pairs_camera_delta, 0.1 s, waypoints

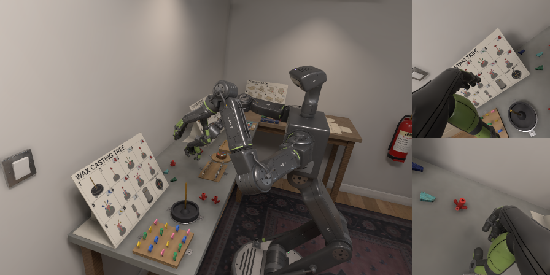R -83 123 1426, -14 94 31, -77 -30 56, 20, tips 17 23 106, 17 71 108, 7 44 74, -10 40 66, -22 39 60. L -47 3 929, -8 91 40, 95 19 -26, 96, tips 15 12 123, 21 -106 124, 4 -106 125, -13 -107 122, -28 -104 102. Base. Camera 736, 7 -91 -40

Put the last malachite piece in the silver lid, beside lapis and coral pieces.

R: position x=-7 y=+3 z=-8 rotation rx=-0.3 ry=-2.4 rz=-0.5 grip=-1 thumb thumb_x=+0 thumb_y=+0 thumb_z=+0 index index_x=+0 index_y=+0 index_z=+0 middle middle_x=+0 middle_y=+0 middle_z=-1 ring ring_x=+0 ring_y=+0 ring_z=+0 little little_x=+1 little_y=+0 little_z=+0 | L: position x=+0 y=+0 z=+0 rotation rx=+0.1 ry=-0.1 rz=+0.0 | base forward=+0 left=+0 turn_left=+0.0
